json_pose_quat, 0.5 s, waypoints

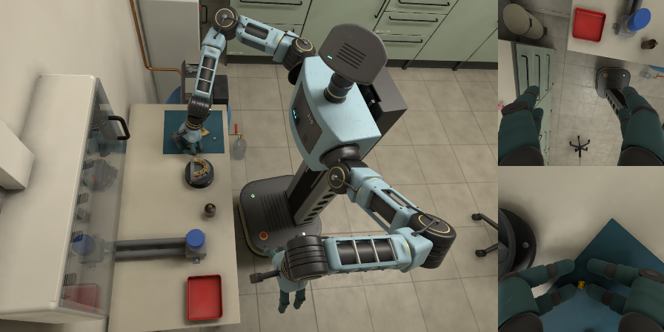R 496 -126 1, 29 18 -94, 54 -84 0, 13, tips 19 -15 109, 19 15 109, -19 14 109, -19 -14 109. L 341 456 339, 0 0 -100, 0 -100 0, 112, tips 19 66 131, 19 -66 131, -19 -66 131, -19 66 131. Base. Camera 536 535 1133, -21 -42 -88, -96 24 12
{"right": {"position": [0.496, -0.126, 0.001], "rotation": [0.048, -0.945, -0.277, -0.165], "gripper": 0.013, "thumb": [0.019, -0.015, 0.109], "index": [0.019, 0.015, 0.109], "middle": [-0.019, 0.014, 0.109], "ring": [-0.019, -0.014, 0.109]}, "left": {"position": [0.341, 0.456, 0.339], "rotation": [0.001, 1.000, 0.000, -0.001], "gripper": 0.112, "thumb": [0.019, 0.066, 0.131], "index": [0.019, -0.066, 0.131], "middle": [-0.019, -0.066, 0.131], "ring": [-0.019, 0.066, 0.131]}, "base": [0.000, 0.000, 0.000]}

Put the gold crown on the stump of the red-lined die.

{"right": {"position": [0.496, -0.126, 0.002], "rotation": [0.048, -0.945, -0.276, -0.165], "gripper": 0.000, "thumb": [0.019, -0.005, 0.109], "index": [0.019, 0.005, 0.109], "middle": [-0.019, 0.005, 0.109], "ring": [-0.019, -0.005, 0.109]}, "left": {"position": [0.342, 0.456, 0.339]}}
